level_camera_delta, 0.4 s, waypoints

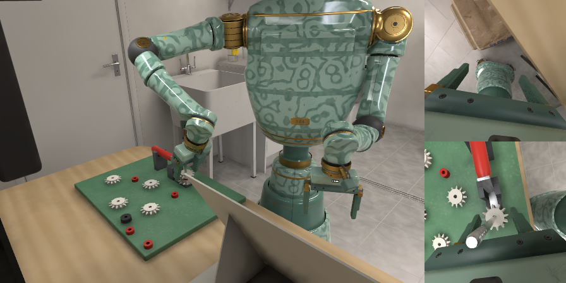R -101 477 868, -29 90 31, 74 1 68, 64. L 297 508 681, 0 100 0, -97 0 23, 110. Camera 538, -1 40 92, 100 4 0

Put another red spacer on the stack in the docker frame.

R504453451500486500497 L500500500
